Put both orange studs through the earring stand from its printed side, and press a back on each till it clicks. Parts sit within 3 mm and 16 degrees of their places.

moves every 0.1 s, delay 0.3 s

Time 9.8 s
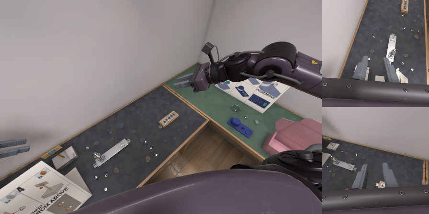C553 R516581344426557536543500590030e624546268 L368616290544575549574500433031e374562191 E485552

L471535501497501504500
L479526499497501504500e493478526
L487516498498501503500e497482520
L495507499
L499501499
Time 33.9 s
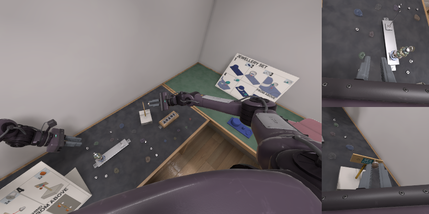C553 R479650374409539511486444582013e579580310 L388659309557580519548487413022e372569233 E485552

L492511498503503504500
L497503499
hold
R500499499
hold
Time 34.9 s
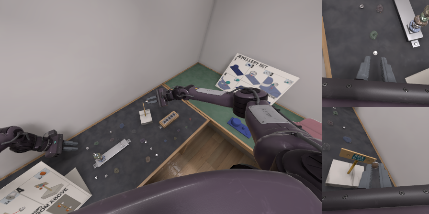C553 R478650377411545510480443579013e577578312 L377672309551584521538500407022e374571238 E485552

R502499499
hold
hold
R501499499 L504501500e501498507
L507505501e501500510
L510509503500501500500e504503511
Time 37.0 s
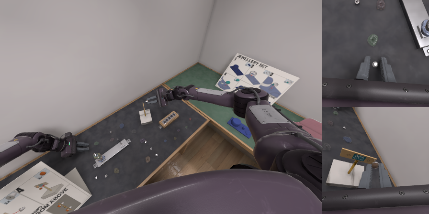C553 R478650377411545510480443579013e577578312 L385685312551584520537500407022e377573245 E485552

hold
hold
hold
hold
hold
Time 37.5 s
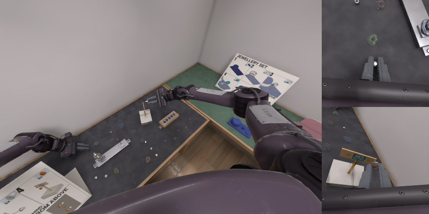C553 R478650377411545510480443579013e577578312 L385685312551584520537500407008e377573245 E485552

L501493499
L502487499
L503480500499499499500
L507475502498497497500
L512474505495494495500
L517475508492492493500
L521477511491490491500
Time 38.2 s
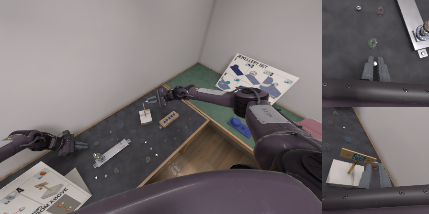C553 R478650377411545510480443579013e577578312 L387677313552583520539498408008e375569243 E485552

L523478512490488489500
L523478512490488489500
L523478512490488490500
L523478512490488490500
L524478512491488490500
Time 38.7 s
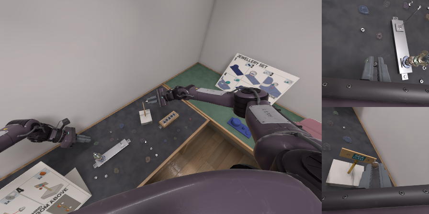C553 R478650377411545510480443580013e577578311 L398664320563576517556472422008e375567244 E485552

L524478511491488490500
L522478512490488489500
L522478512490488489500
L522478513490488490500
L522478512490488490500
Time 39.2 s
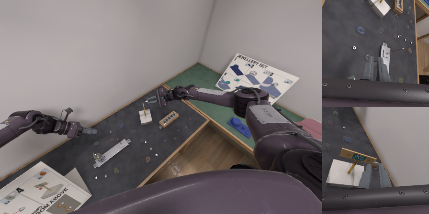C553 R478650377411545510480443579013e577578312 L409653326572567519563449442008e376568246 E485552

L523478512491488490500
L522480513491487490500
L521483513490487490500
L522489513490488489500
L522496513491488489500
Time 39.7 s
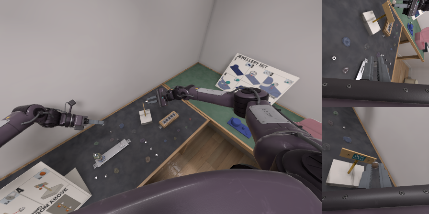C553 R478650377411545510480443579013e577578312 L421641334578557525562428469008e376571244 E485552

L522501513490488490500
L521504513490488490500
L521505513491487490500
L521506513491487490500
L521506513490488490500
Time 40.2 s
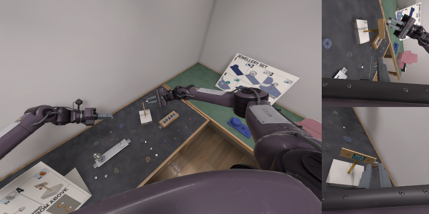C553 R478650377411545510480443580013e577578311 L434640343582545535548412501008e379579245 E485552

L520506513490488490500
L520505513491487490500
L520505513491487490500
L520505513490488490500
L520506513490488490500
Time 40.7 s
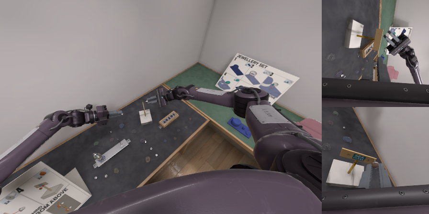C553 R478650377411545510480443580013e577578311 L445644350580537547527408528008e385589245 E485552

L520506514490487490500
L519506514491487490500
L518506512491488491500
L517506510491490492500
L513504508494492494500
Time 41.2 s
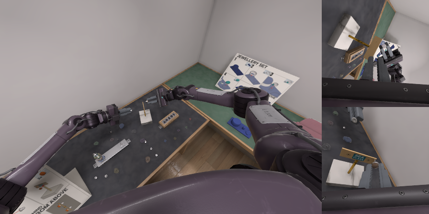C553 R478650377411545510480443580013e577578311 L455647358575532557502412547008e393599245 E485552

L508502505496494496500
L504500501498497498500
L501499499
hold
hold
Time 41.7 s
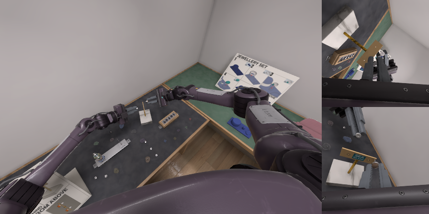C553 R478650377411544510480443579013e576578311 L461649362570531564486418556008e399604246 E485552

hold
L500499499
L499499499
L499499499
L499499499
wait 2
R500503498 L499502502
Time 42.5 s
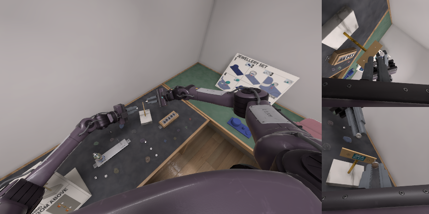C553 R478650377411544510480443580013e577578311 L461650362570531564486418555008e399604246 E485552

R500507498 L499505506
R500512497e489503503 L499508512
R499514497e487502503 L499512516
R497510497e488503502 L499512516
R496506497 L500509514500500500500
R497502497 L502505508
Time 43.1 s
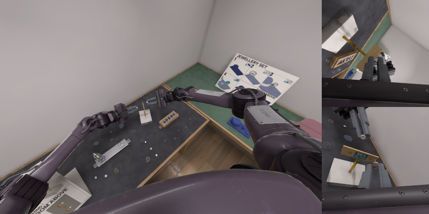C553 R478654376411545510480443580013e574579312 L460653367571531564486418555008e403603252 E485552

R498499497 L504502503
L503500500
L502499499
L501499499
R499499499
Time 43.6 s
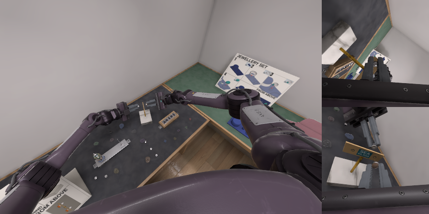C553 R476657376411544510480443579013e572580312 L461657372571531563486418556008e407603258 E485552

hold
R500499498
hold
hold
R500499498 L500499498
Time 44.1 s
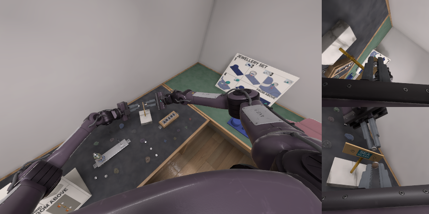C553 R476657376411544510480443579013e572580312 L462657373571531563486418556008e407602258 E485552

L500499497
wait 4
R499499498 L501499499
L502499499
R498498498 L503498500
R498498498
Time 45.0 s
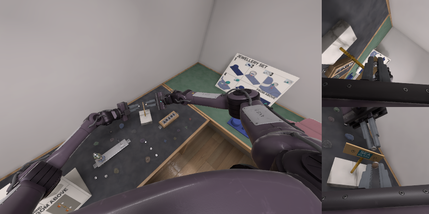C553 R476657376411544510480443580013e572580312 L461657372571531563486418556008e407603258 E485552

R497499498 L503499499
R496499498 L503499499
R495499497 L503499499
R496499497 L502499500
R496499497 L502499499
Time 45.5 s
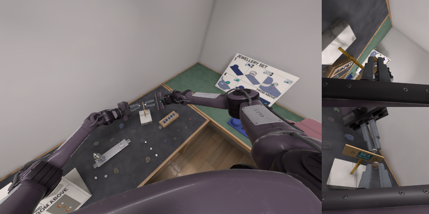C553 R474657375411544510480443580013e571580312 L463657373571531563486418556008e408603258 E485552

R497499498 L502498499
R498499498
R499499498
hold
hold
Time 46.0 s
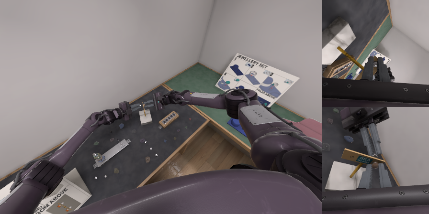C553 R472657375411544510480443580013e570580312 L464657374571531563486418556008e408603259 E485552

hold
hold
R499499498
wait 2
L501499498
L501500498
L502500498
L503499499
L504499499
L504499499
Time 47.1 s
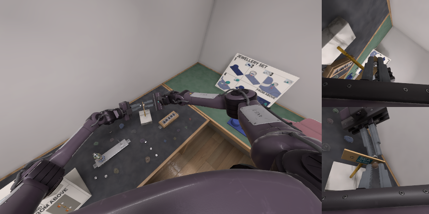C553 R472657375411544510480443580013e570580312 L465657373571531563486418556008e408603259 E485552

L505499499
R498499498 L506499500
L505499500
R496499498 L505499500
R495499497 L507499500
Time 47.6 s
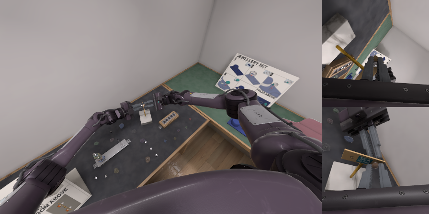C553 R472657375411544510480443580013e570580312 L467657374571531563486418556008e410603260 E485552

R494499497500499500500 L509499500
R492499496 L510499500
L511499500
R491499496 L512499501
R490499495 L512499501
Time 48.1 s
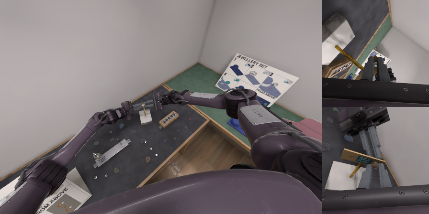C553 R472657375411545510480443579013e570580313 L467657375570532564486418555008e410603260 E485552

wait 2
R491499496 L511499500
hold
R492499496 L509499500
R494499496 L507499499
R495499497 L505499499
R497499497 L503499498
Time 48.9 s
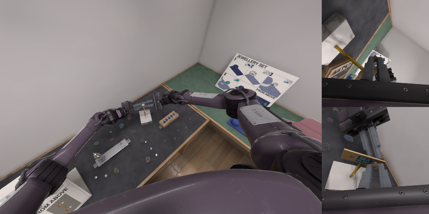C553 R472657375411545510480443579013e570580313 L467657375570532564486418555008e410603260 E485552

R498499497 L501499498
R499499498 L500499498
R500499498 L499499497
L498499497
hold
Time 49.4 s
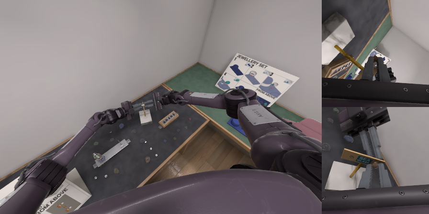C553 R472657375411545510480443579013e570580313 L467657374571531564486418556008e410603260 E485552

hold
L499499498
R499499499501500500514 L500499498500500500514
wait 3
L500499499
hold
R501498498 L500499498
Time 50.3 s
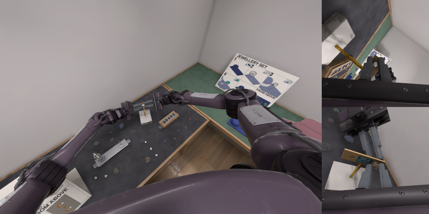C553 R472657375411544510480442579027e570580313 L467657374571531564486418556022e410603259 E485552

R505498499 L496499497
R509498500 L491498496
R511496499499500500500 L484498493
R510491495497499501500 L476497489498499502500
R500482486494497503500 L468495483496498505500
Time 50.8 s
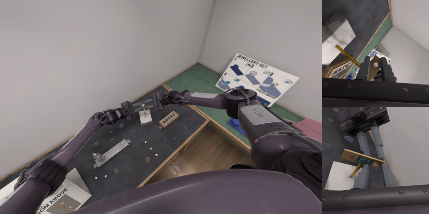C553 R473657375411545510480442579027e571580312 L466657374571531563486418556022e409603259 E485552

R490473476491495505503 L462492477494497507504
R481466468489494506500 L459490472491495509500
R477462466488494507500 L457489470490494510500
R475461465487494508500 L456489469490495511500
R476464465487494507500 L456489470490495511500
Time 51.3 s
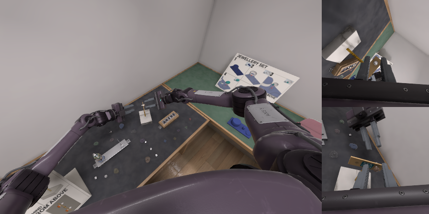C553 R473648368408540500479450584027e577576312 L449655365565542563491422561022e395600247 E485552

R476468464487494507500 L456489470490494511500
R476476463487493508500 L456489470490494511500
R475492462486493509500 L456488469490495511500
R474505461485493509500 L456488469490495511500
R473514460485493509500 L455489470489494511500
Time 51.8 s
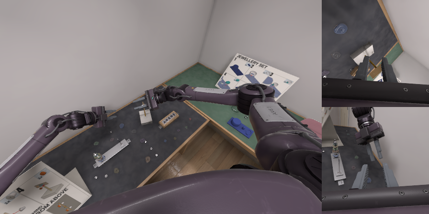C553 R457628347405522480473471592030e578576312 L422648348544568559499435576026e380588233 E485552

R474519461485493508500 L456490469489494511500
R475520462486493508500 L456495469490495511500
R478518465487494508500 L457502469490495511500
R484513473490496506500 L457510469490494511500
R490508483494497504500 L458516469490494511500
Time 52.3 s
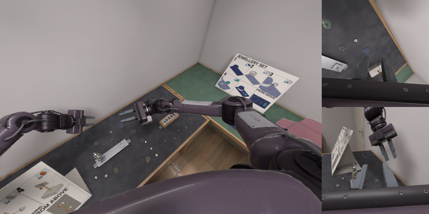C553 R442635326407499463463492593030e563592308 L397644331521585547503451587026e373575224 E485552

R496504492 L459519469490495511500
R500501497499500500500 L459520469490495511500
L458520469490494511500
L458520468490494511500
L458519469490494511500
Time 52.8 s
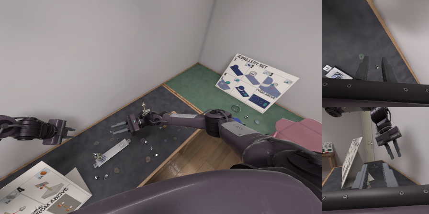C553 R437640318409488459459499591030e555599304 L375651316500594533502467594026e371570220 E485552

L458519469490494511500
L458519469490495511500
L459518468490495511500
L461517470491494511500
L465515472492495510500
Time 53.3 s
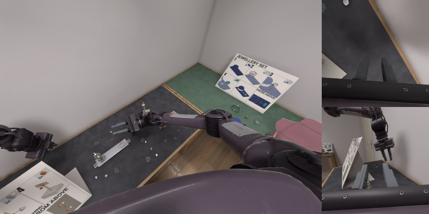C553 R437640318409489460459500591030e556599304 L350663299478597513496485599026e372571220 E485552

L474511479494497507500
R502499499 L483506486496498505500
L493502493498499503500
hold
hold
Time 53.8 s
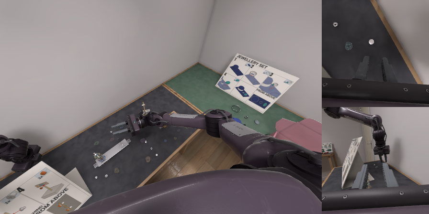C553 R437640318409489460459500591030e556599304 L331672285462592497489499599026e373574221 E485552

hold
hold
R502499500 L502499500
hold
L502498500
R502499499 L502498500
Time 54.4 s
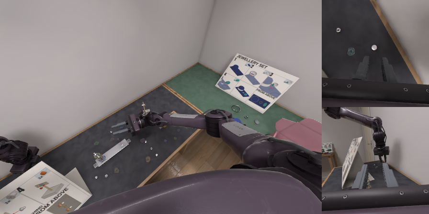C553 R437640318409489460459500591030e556599304 L330672285460592495488500599026e373574221 E485552

hold
hold
L498501498
L494505497
L489509495500499500500
